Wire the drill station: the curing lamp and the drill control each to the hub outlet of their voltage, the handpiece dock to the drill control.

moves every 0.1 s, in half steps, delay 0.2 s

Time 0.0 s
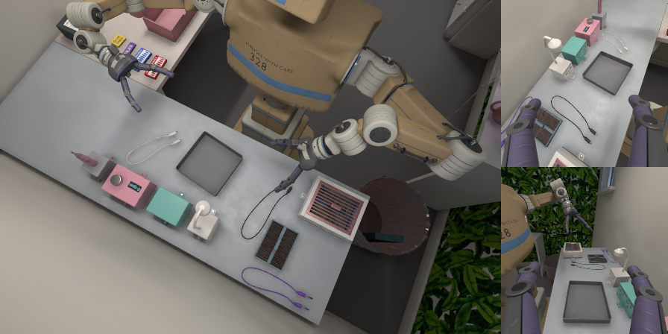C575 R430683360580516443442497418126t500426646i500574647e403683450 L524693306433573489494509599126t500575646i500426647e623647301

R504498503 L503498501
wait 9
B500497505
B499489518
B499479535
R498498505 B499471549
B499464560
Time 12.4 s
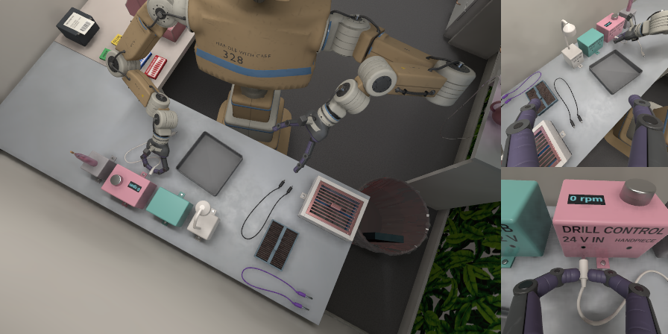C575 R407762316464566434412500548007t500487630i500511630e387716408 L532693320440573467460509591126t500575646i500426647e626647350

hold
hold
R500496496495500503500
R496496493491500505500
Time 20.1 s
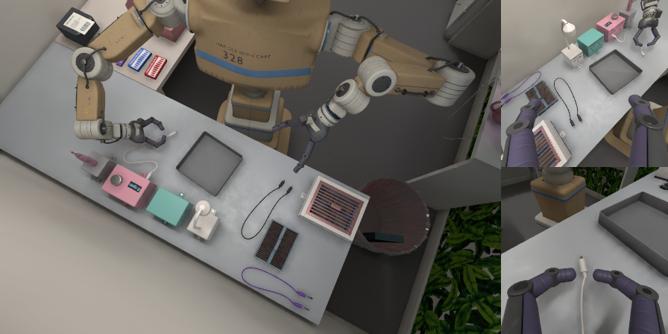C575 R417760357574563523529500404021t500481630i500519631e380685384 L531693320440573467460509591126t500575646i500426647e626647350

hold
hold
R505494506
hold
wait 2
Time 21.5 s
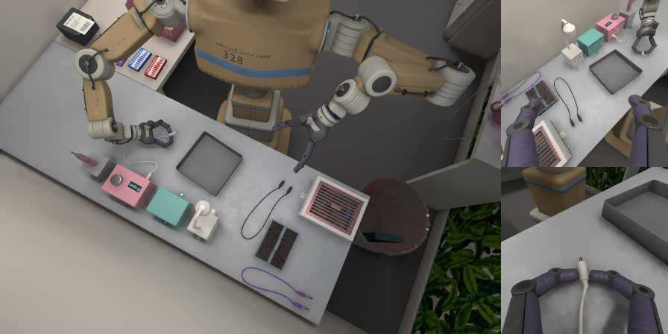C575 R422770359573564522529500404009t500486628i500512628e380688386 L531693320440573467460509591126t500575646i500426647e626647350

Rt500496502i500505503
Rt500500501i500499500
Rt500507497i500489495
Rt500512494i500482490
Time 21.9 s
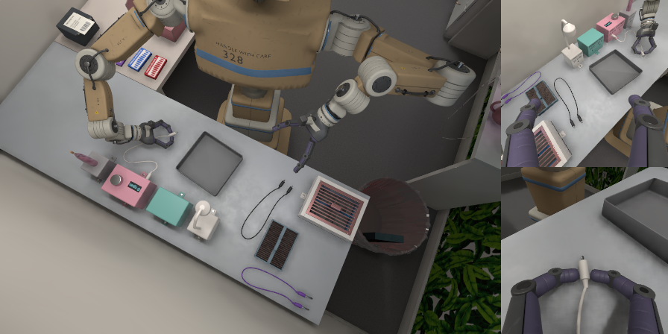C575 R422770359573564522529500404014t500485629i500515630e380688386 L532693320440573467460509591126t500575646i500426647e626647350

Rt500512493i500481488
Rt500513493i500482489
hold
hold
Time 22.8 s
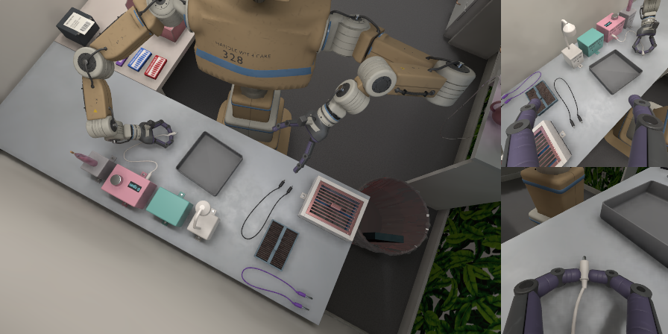C575 R423765358574565520526500404007t500488629i500512629e378686389 L531693319440573467460509591126t500575646i500426647e626647350

R528448506498538501500
R536454513498540501500t500507496i500489495
R545464522499540498500t500508495i500487493
R550476528499540498500t500510493i500485491
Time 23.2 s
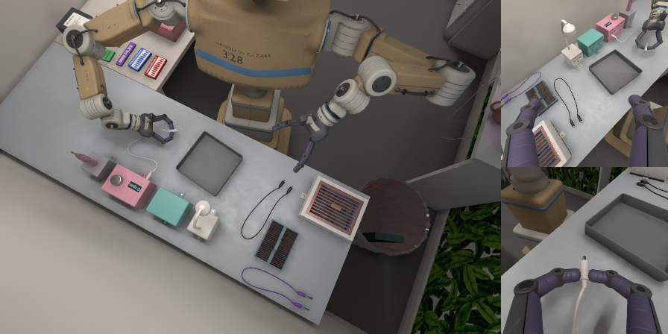C575 R429755358575566501501500400007t500488629i500512629e369683408 L531693320440573467460509591126t500575646i500426647e626647350

R553486533499540498500t500511493i500483490
R553492533499538498500t500512491i500481488
R557496527499540498500
R558498517499540498500t500514491i500480488
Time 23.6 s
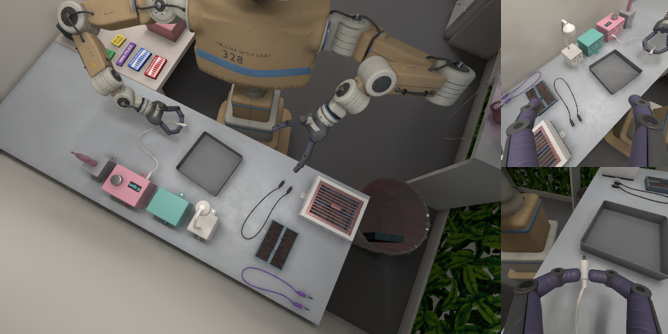C575 R439752364572566479473500404007t500488629i500512629e367678422 L531693320440573467460509591126t500575646i500426647e626647350

R556498500499540498500
R554498483500540500500
R543498466500540500500
R534498456500540500500
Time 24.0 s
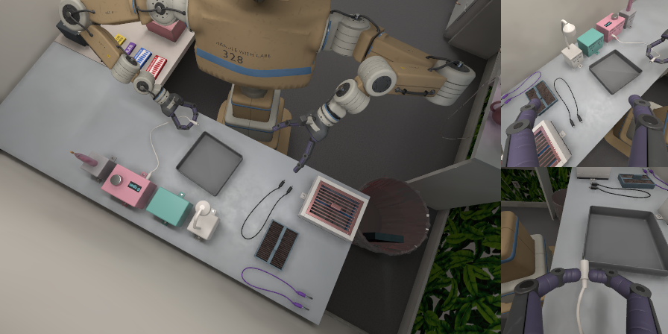C575 R451752363563566459446500416007t500488630i500512630e367681424 L531693320441573467460509591126t500575646i500426647e626647350

R524498450500538500500e517548458
R517500446500538500500
R511500443500538500500
R507500443499540503500t500512492i500482489
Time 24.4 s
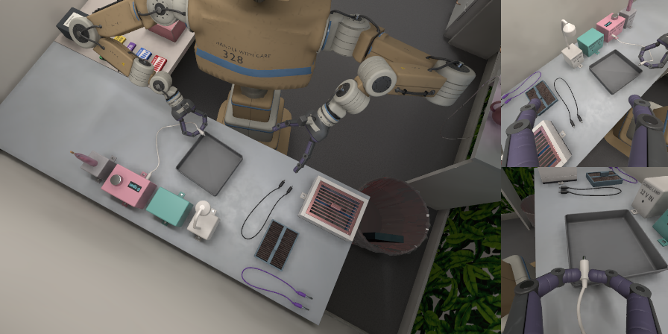C575 R456752352550566443424501435007t500488630i500512630e371692415 L531693320441573467460509591126t500575646i500426647e626647350

R502500443499540503500t500514491i500480487
R497500441500540500500
R495500442500538500500
R493500443498538501500
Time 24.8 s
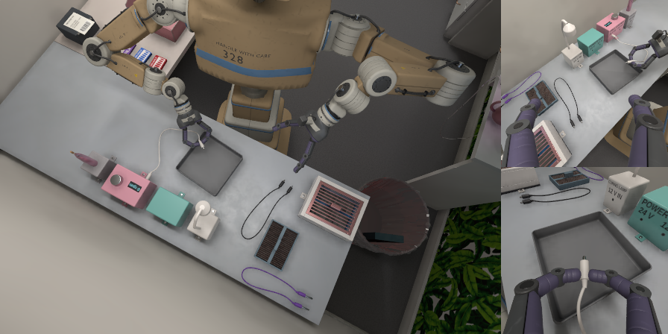C575 R456752338531566432409501459007t500488630i500512630e377702406 L532693320441573467460509591126t500575646i500426647e626647350

R492500441499540503500
R491500444501540502500e552544462
R491500444500538500500e553536459
R490502442500540500500e553522446
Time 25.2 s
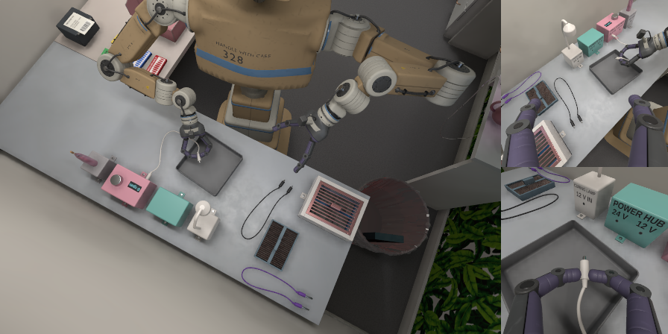C575 R454753325510566426401500487007t500488630i500512630e387711398 L532693320441573467460509591126t500575646i500426647e626647350

R490502442498540501500e554506434
R490504442499540503500
R490508445501538502500
R488510446500538500500
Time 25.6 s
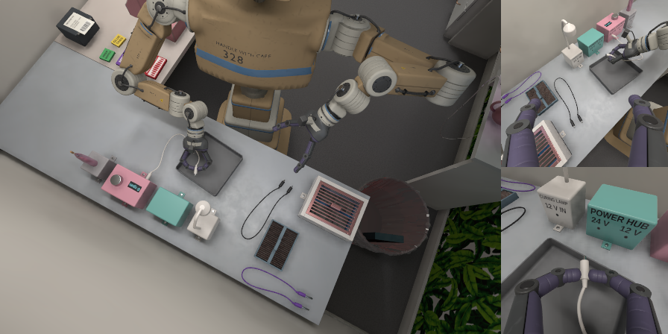C575 R451755312488567427401500516007t500488630i500512630e398714386 L532693320441573467460509591126t500575646i500426647e626647350

R486516446500540500500
R485518449498536501500e568506461
R485522458498524501500e557512480
R486520469498512501500
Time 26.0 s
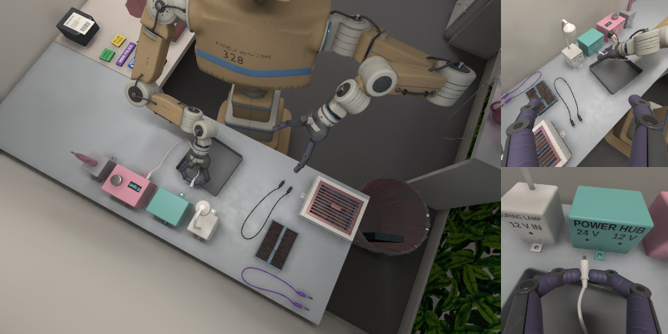C575 R448758301468567433410500543007t500488630i500512630e412716377 L532693320440573467460509591126t500575646i500426647e626647350

R490512485
hold
Rt500512491i500482489
Rt500509494i500487493
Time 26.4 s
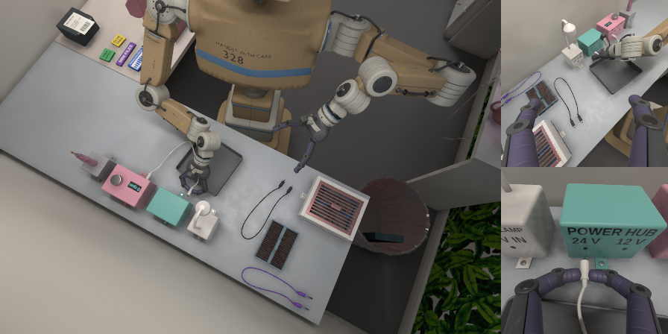C575 R446762296464567435412500548007t500488630i500512630e416718376 L532693320440573467460509591126t500575646i500426647e626647350

Rt500506496i500491496
hold
R496498502
R495498503
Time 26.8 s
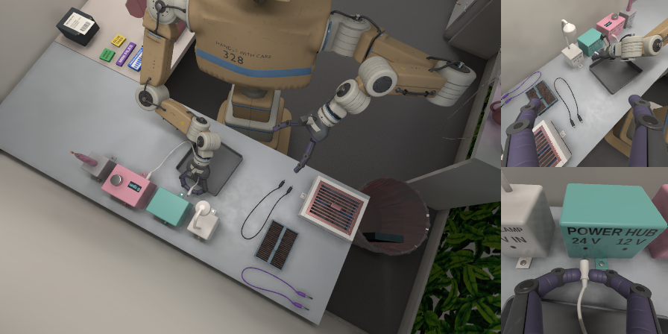C575 R446762296464567434412500548007t500488630i500512630e416718376 L532693320440573467460509591126t500575646i500426647e626647350

hold
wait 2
R498496501
R495496496496502502500
R496498493493502504500
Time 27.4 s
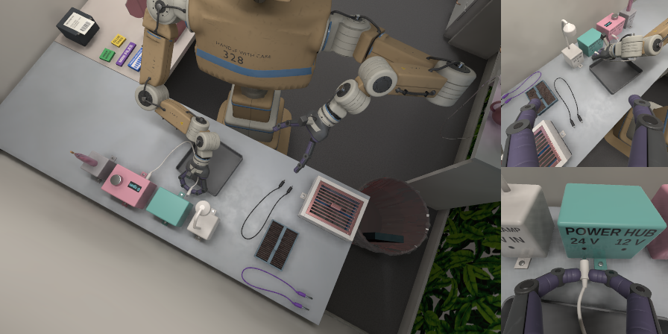C575 R446762296464567434412500548007t500488630i500512630e416718376 L532693320440573467460509591126t500575646i500426647e626647350

R495498491
R494496492
R494496492
R494496492
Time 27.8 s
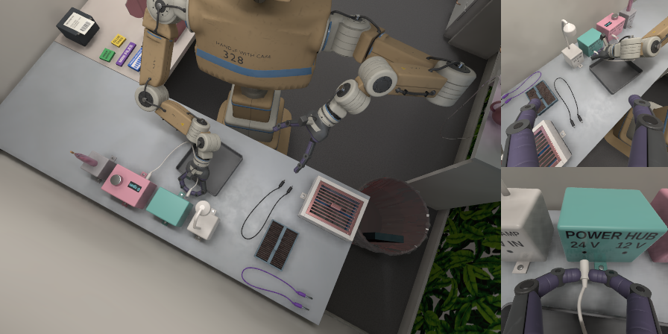C575 R445762294463564433412500548007t500488630i500512630e416717375 L532693320440573467460509591126t500575646i500426647e626647350

R495498496
Rt500507495i500490495
R499498503t500509494i500488493
Ri500486493
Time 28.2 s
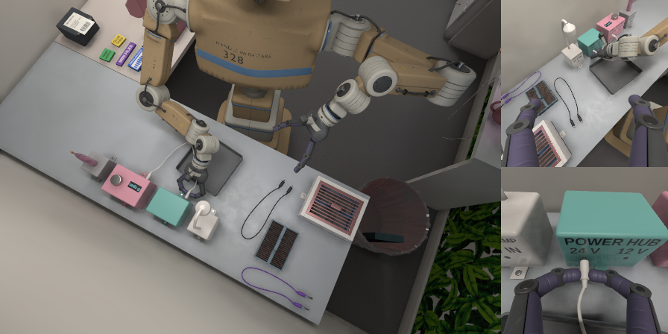C575 R444762293463564433412500548007t500488630i500512630e417717376 L532693320440573467460509591126t500575646i500426647e626647350

hold
R499496503
hold
hold
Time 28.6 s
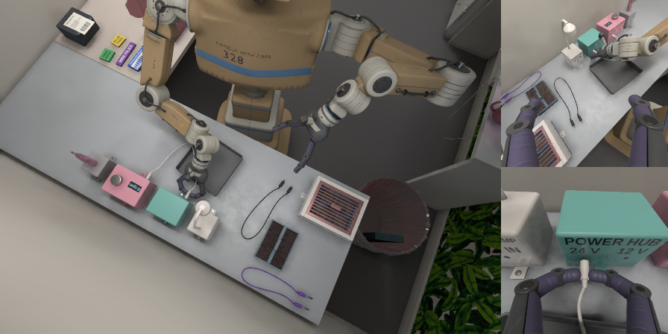C575 R444762293463564433412500548007t500488630i500512630e417717375 L532693320440573467460509591126t500575646i500426647e626647350

R498498501t500507495i500490495
hold
R497496499t500508495i500488494
R496496497t500507495i500489494
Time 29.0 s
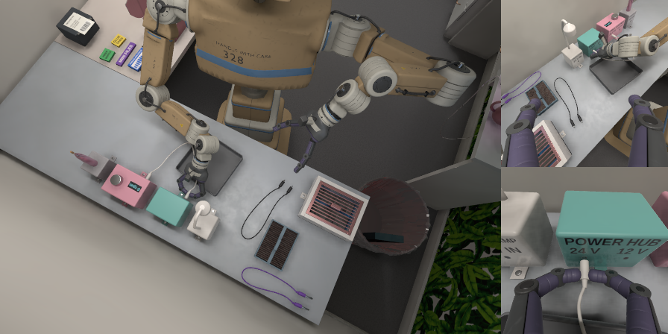C575 R444762293463564433412500548007t500488630i500512630e417717376 L532693320440573467460509591126t500575646i500426647e626647350

R496498497t500509494i500487493
R496498497t500510493i500485491
R495498496t500512492i500483490
R495498494t500513491i500480488
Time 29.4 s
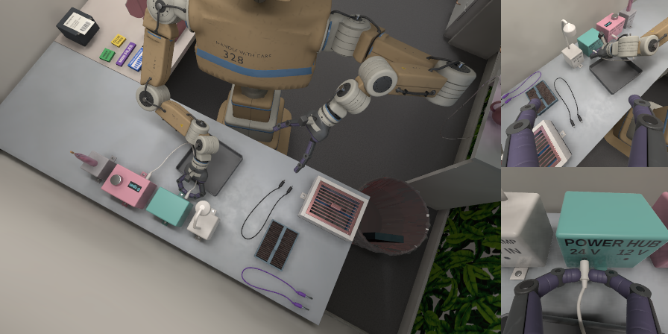C575 R444761292463564433412500548007t500488629i500512630e417717376 L532693320440573467460509591126t500575646i500426647e626647350

R494498492t500515490i500478486
R494498492i500477485
R494498492
R493496490
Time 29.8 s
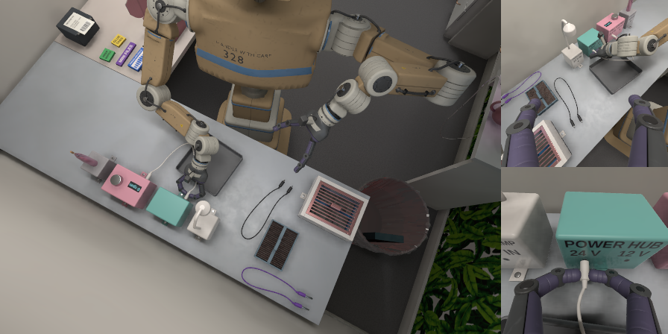C575 R444762291463564433412499548007t500488629i500512630e418718376 L532693320440573467460509591126t500575646i500426647e626647350

R493496490
R493496490
R491496487
R490496485
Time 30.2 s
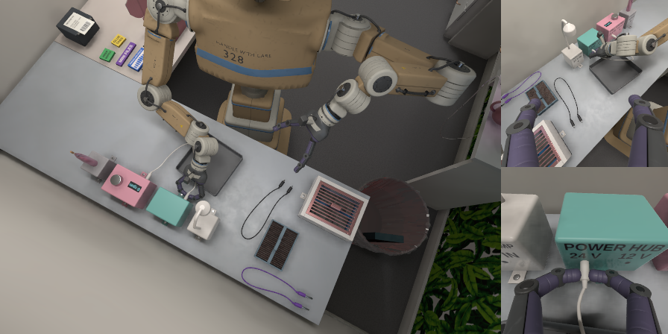C575 R443762291463564433412499548007t500488629i500512630e418718376 L532693320440573467460509591126t500575646i500426647e626647350

hold
hold
R494498496
R496498502t500511493i500481489
Rt500504498i500493497
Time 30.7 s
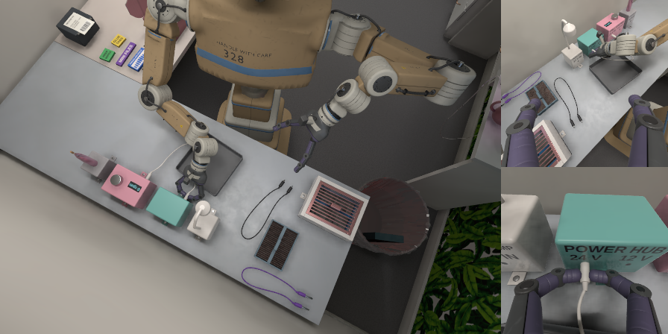C575 R443761290463564433412499548007t500488629i500513630e418718376 L532693320440573467460509591126t500575646i500426647e626647349

R496498502t500499500i500501500
Rt500497500i500503500
Rt500496500i500503500
hold
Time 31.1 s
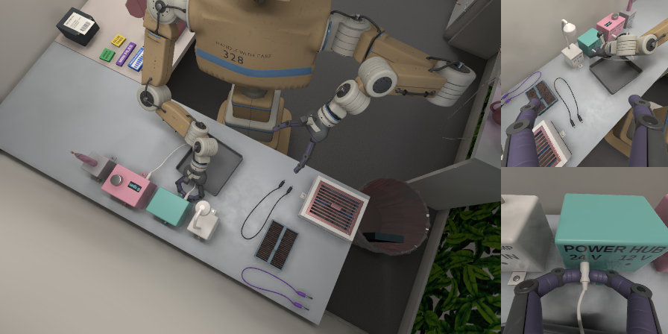C575 R443761290463564433412500548009t500487629i500513630e418718376 L532693319440573467460509591126t500575646i500426647e626647350

hold
Ri500501501
R500492504t500497501i500504501
R505476511
R511458521500498500500t500497501
